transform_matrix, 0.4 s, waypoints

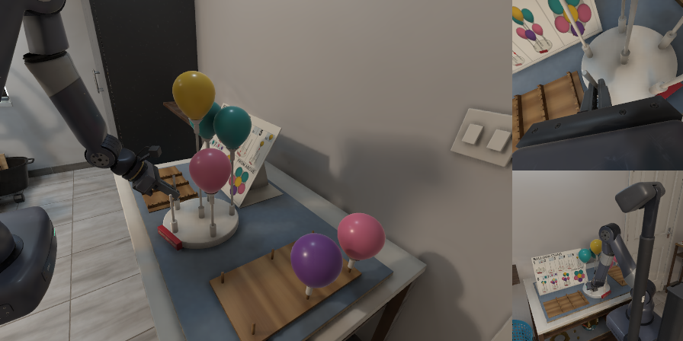R 472 114 932, 70 -9 -71, -13 -99 0, 5. Base. Camera 321 -548 1340, 50 74 -45, 84 -54 5
matrix: 0.706 -0.133 0.695 0.472 -0.094 -0.991 -0.094 0.114 0.702 0.001 -0.713 0.932; gripper: 0.005
base: 0.000 0.000 0.000

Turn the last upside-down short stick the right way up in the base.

matrix: 0.714 -0.116 0.690 0.469 -0.066 -0.993 -0.098 0.117 0.697 0.025 -0.717 0.977; gripper: 0.000
